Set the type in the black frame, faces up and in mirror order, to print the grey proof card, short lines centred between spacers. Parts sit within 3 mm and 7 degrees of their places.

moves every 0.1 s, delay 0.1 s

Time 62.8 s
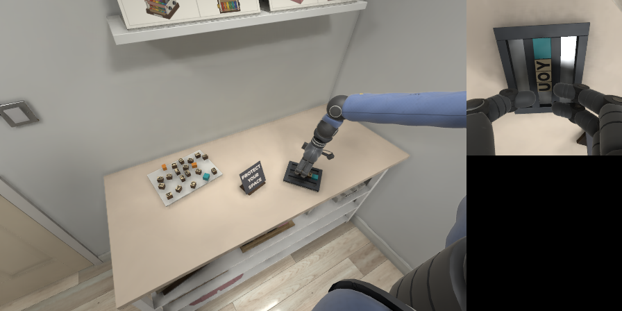C545 R580690418485599506450497413024t500476658i515522660m485522660e659559340

R475455500500506500500
R464463501499509500500
R453468503499511500500e480490525
R446468504500513500500
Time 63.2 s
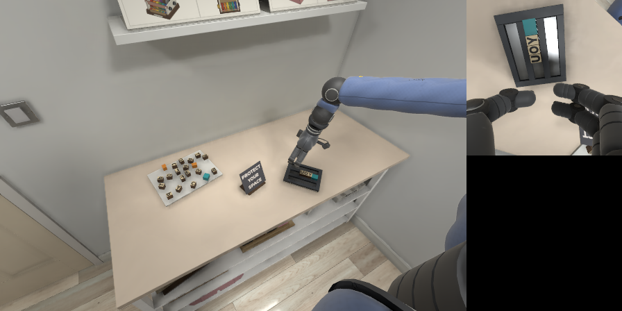C545 R569673419485599507441497419024t500476658i515522660m485522660e658556342

R444469503500514500500
R444472502500514500500
R444479502500514500500
R443486503500514501500e464495531
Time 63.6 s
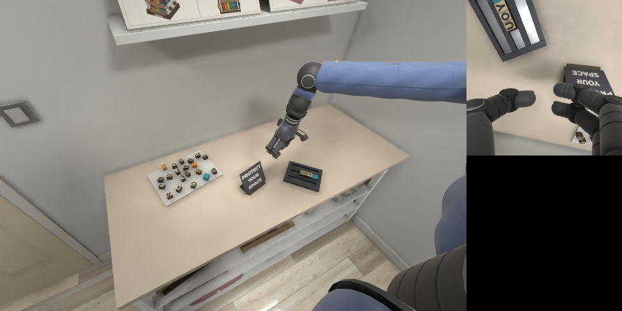C545 R546662420487599510426498433024t500476658i515522660m485522660e647552353

R443493503501514501500
R444496503501514500500
R444498502500514500500
R444498503501514500500e454502528
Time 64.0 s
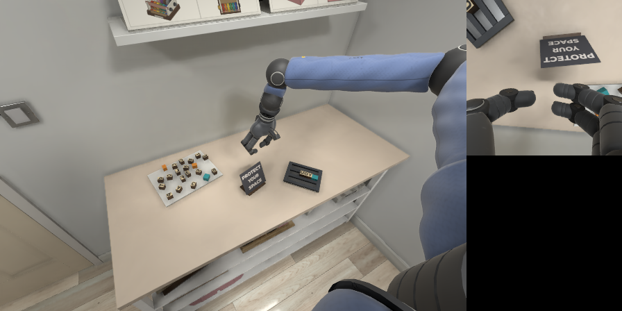C545 R522660422490599513414498450024t500476658i515522660m485522660e629551367

R444502503501514501500e452503526
R444507502501513501500e449506525
R444514503501513500500e446511524
R443519503501514500500e444514522
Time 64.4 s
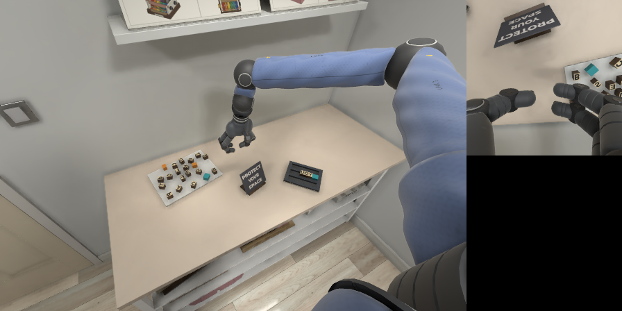C545 R499663424492598516405497468024t500476658i515522660m485522660e609552378

R444527502501514500500e443521518
R445526503501514501500e443521515
R445526502501514501500e442521512
R445526501501514500500e440524509
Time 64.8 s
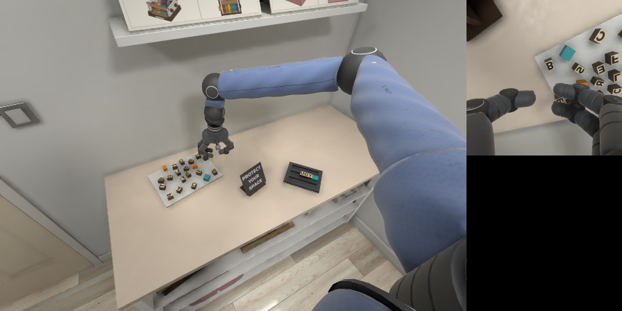C545 R476674426496598517401497489024t500476658i515522660m485522660e583558387

R444521502501514500500e437513507
R445520502502513500500e433502505
R451517503502512500500e442506501
R458514502501510501500e453513498
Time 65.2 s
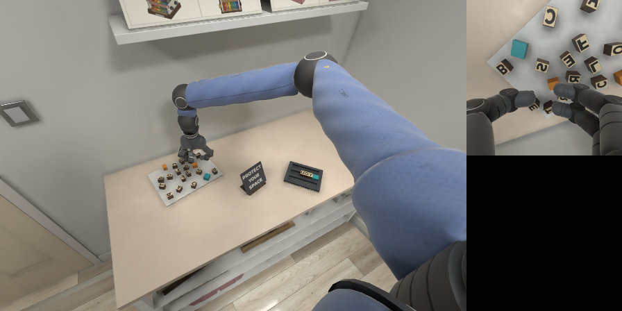C545 R453683427500598518400498509024t500476658i515522660m485522660e556563390

R471514501501507501500e466515497
R481513500501505500500e476514497
R490509500501503500500e485509498
R494506499
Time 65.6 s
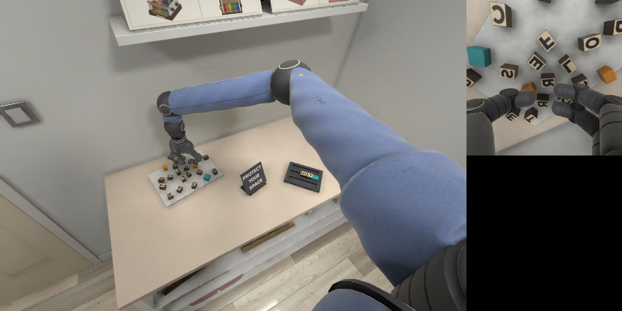C545 R441690428502598519402498519024t500476658i515522660m485522660e540568389

hold
R499500498
hold
hold
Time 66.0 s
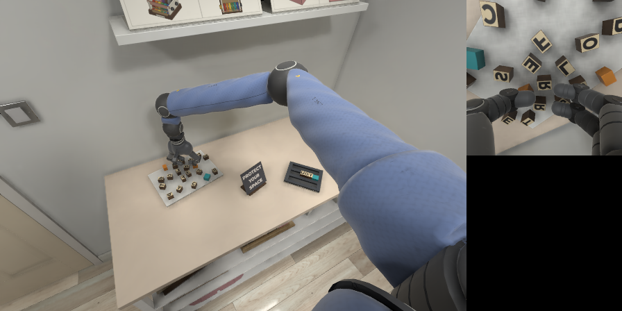C545 R441691428501598519402498519024t500476658i515522660m485522660e538569389

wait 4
R500498498
hold
R500498499
hold
R500501499
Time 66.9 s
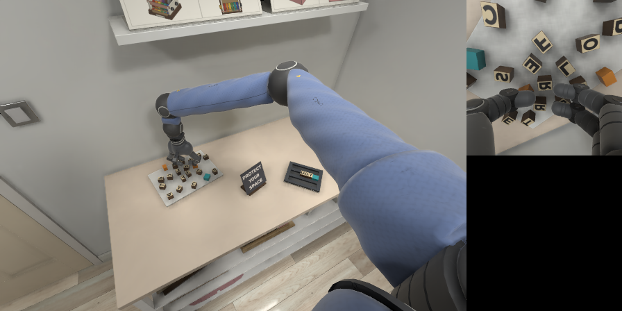C545 R441691428501598519402498519024t500476658i515522660m485522660e538569389

R500504498
R500506498
R499507498
R499506499
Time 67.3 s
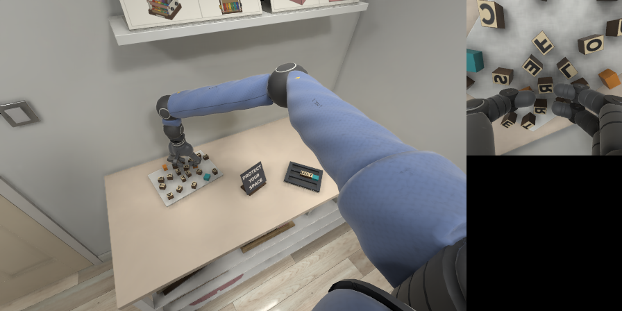C545 R441694428501598519402498519024t500476658i515522660m485522660e538570389

R499504499
hold
R500500499
hold
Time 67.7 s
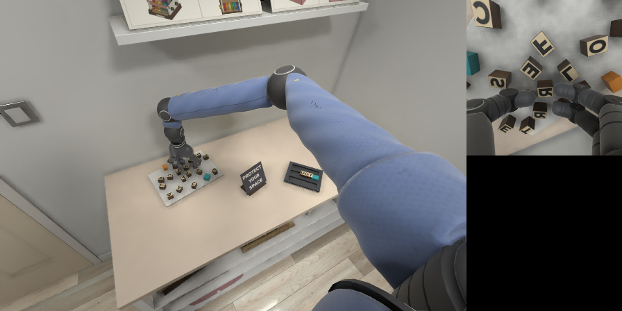C545 R441696428501598519402498519024t500476658i515522660m485522660e538572389

hold
hold
Rt500505500i500494500m500495500
hold
Rt500505500i500494500m500495500
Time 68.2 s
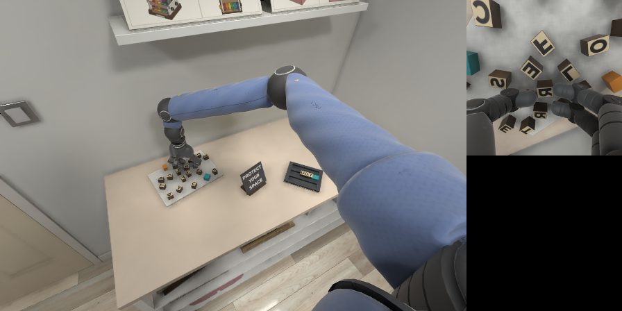C545 R441696428501598519402498519019t500478658i515520661m485520660e538572389

Rt500500499i500499499m500500499
Rt500501498i500497498m500500499
R499499499t500502498m500499499
R499497499i500497498
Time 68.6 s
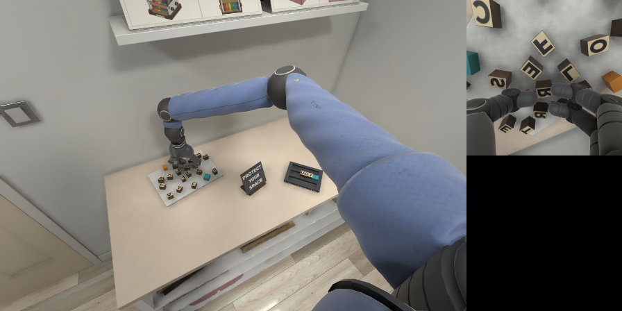C545 R441696428501598519402498519017t500479658i515519661m485518659e538572389

R499495498t500504498i500496498m500498499
R499492498
R500489499m500499500
R500485499
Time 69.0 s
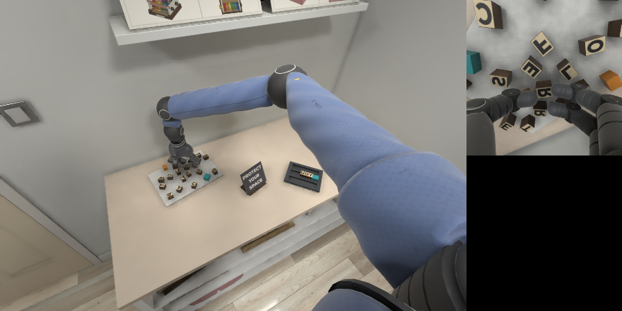C545 R441694428501598519402498519016t500479658i515519660m485516659e538571389

R500481499t500504499
R502479498
R508479498500498500500
R517481498500495500500e520486503
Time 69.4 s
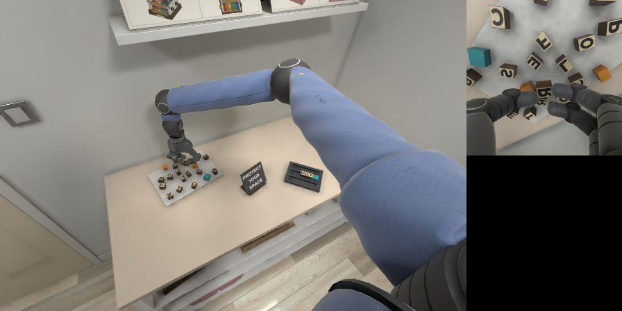C545 R442687428501598519402497519016t500479659i515519661m485516659e540567389

R528484497499493499500
R539487496499490499500
R547487497499487499500
R552487496499486499500
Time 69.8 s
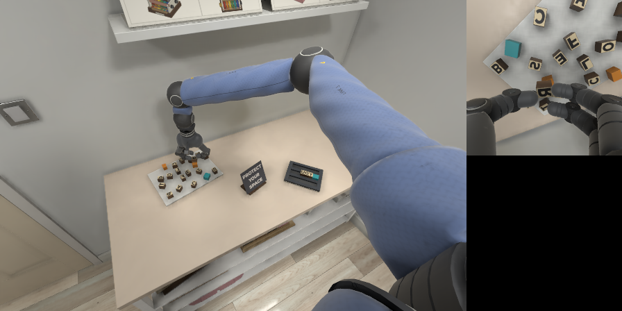C545 R455679427499598519400498506016t500479659i515519661m485516659e553560390

R553485496499486499500e555487495
R553482496499486499500e556484493
R553480496499487499500e556486490
R553479495499487499500e555486487
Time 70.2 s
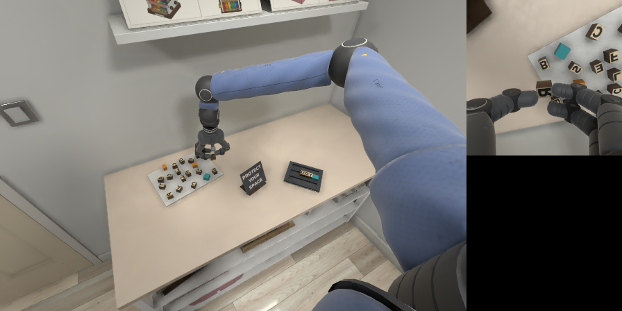C545 R477673426496598518401499486016t500479659i515519661m485516659e577554388

R553475496499486499500
R553476495499486498500
R553476496500486499500
R552481496499486499500e550489478
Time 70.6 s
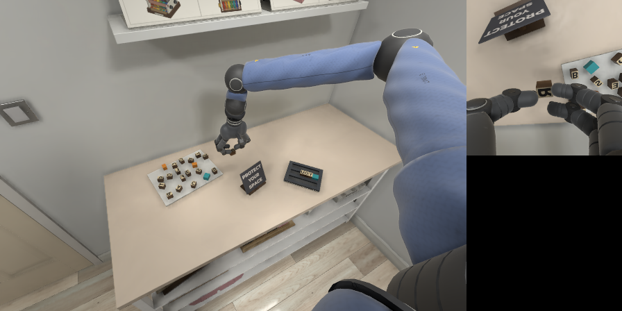C545 R500664424494598517406500466016t500479659i515519661m485516659e601548382

R553486496499486498500
R552491497500486498500
R553497496500487499500
R553500496500487499500e543501472
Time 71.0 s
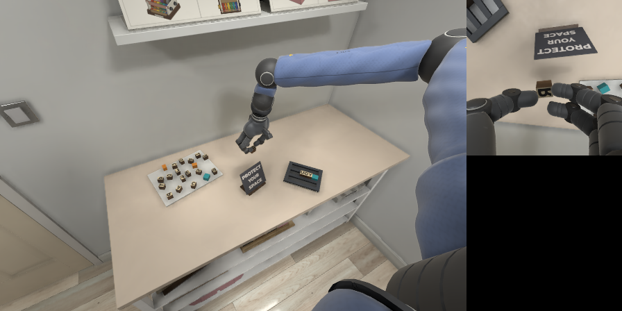C545 R522660423492599515415501447016t500479659i515519661m485516659e622545371

R553503495500486498500
R552506496500486498500
R553508496499486499500
R553512496500486499500
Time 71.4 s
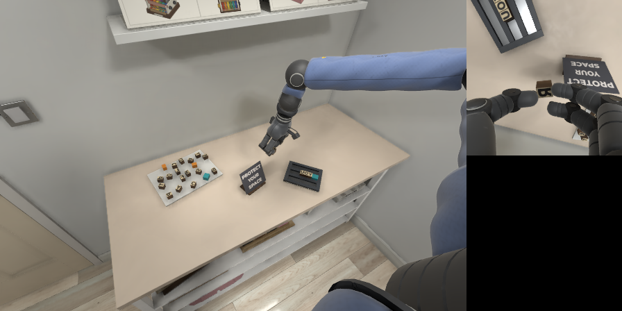C545 R545662422491599513428502431016t500479659i515519661m485516659e640545359

R553517496500487499500e533508470
R549523496500488499500e527509474
R543527496501489499500e520508479
R533531497501491499500e513512486
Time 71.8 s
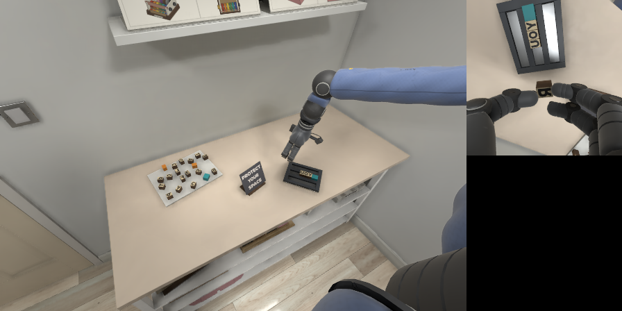C545 R566671421489599511442502418016t500479659i515519661m485516659e653550347

R523531497501493499500e508512492
R515531498500496499500e501511499
R508529498
R503522499501499500500
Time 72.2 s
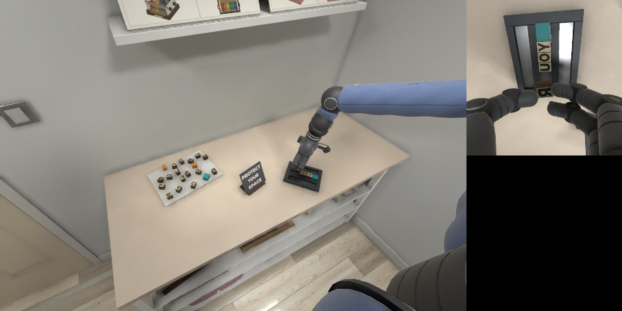C545 R575685420489599510450503413016t500479659i515519661m485516659e656554343

R500509498
hold
hold
R499498499
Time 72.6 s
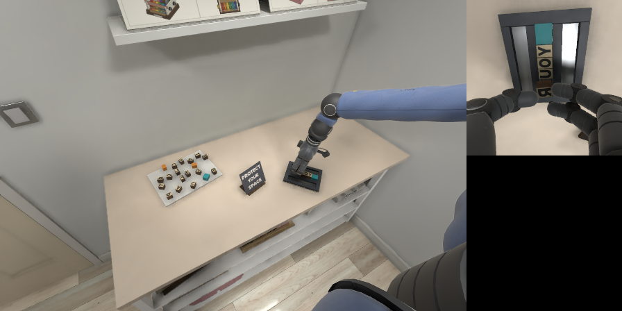C545 R576689420489599511451504413016t500479659i515519661m485516659e656556343

hold
hold
R499498499
R499498499
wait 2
R499502498500503499500
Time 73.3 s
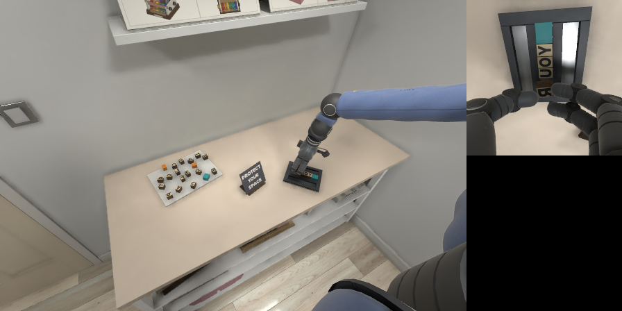C545 R576689420488599511451504413016t500479659i515519661m485516659e656556343

R498506498499506499500
R499508498
R500507498500502500500
R501504498
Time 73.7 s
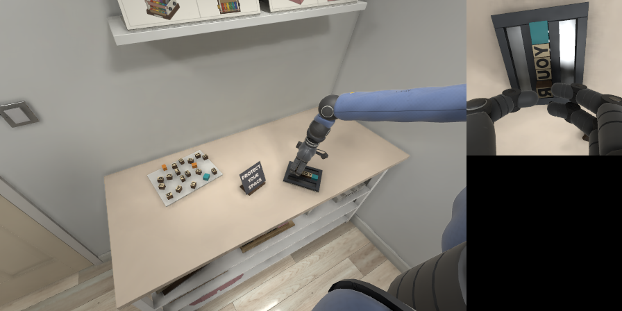C545 R576692420490599510446503416016t500479659i515519661m485516659e655557345

R500502498
hold
R499500498
R499499499499500501500
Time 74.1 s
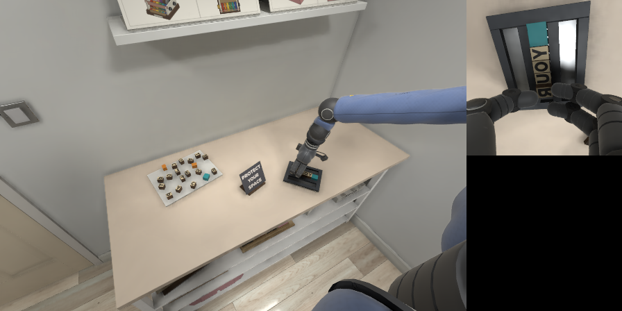C545 R576694419490599511445503416016t500479659i515519661m485516659e655557345

R499500500497500501500
R500502500497500501500
R500503500497500501500
R501503499498500501500
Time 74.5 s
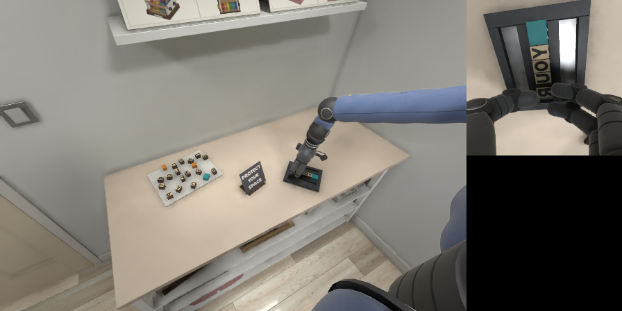C545 R576695420489599508445500416016t500480659i515519661m485516659e654558346

R501502499
hold
R500498499500500500500
R499498499
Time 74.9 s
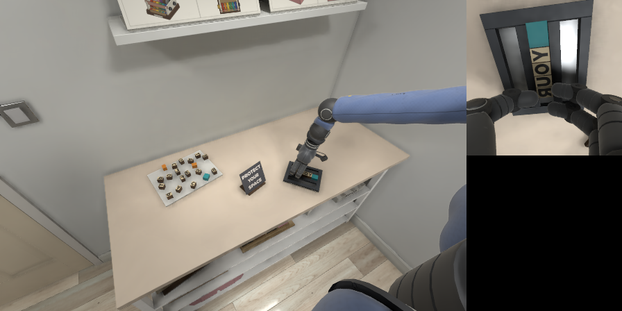C545 R576696420488599506446498416016t500480659i515519661m485516659e654558346

hold
Rt500503498i500496499
Rt500501500i500499500
Rt500499500i500501500m500501500
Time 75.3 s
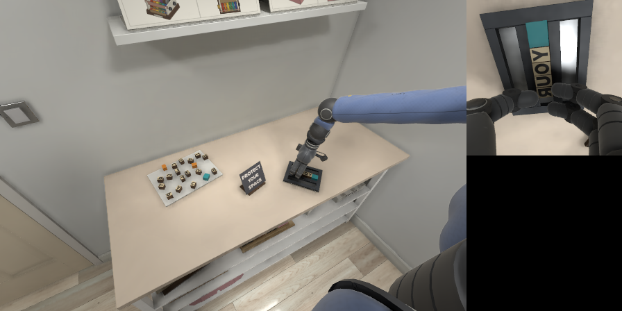C545 R576696420488599505446498416016t500480659i515520661m485516659e653558346

Rt500497500i500502500m500503500
Rt500496500i500504500m500504500
Ri500503500m500505501
hold
